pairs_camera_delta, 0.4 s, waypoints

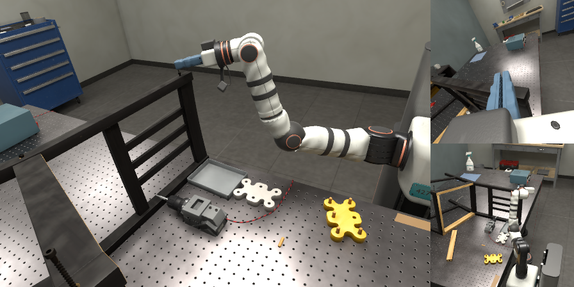R -102 -227 817, -95 15 27, 16 -50 85, 3. Camera 627, -10 -82 -56

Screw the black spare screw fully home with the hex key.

position x=-3 y=+7 z=+0 rotation rx=+6.9 ry=+28.5 rz=+14.7 grip=-3
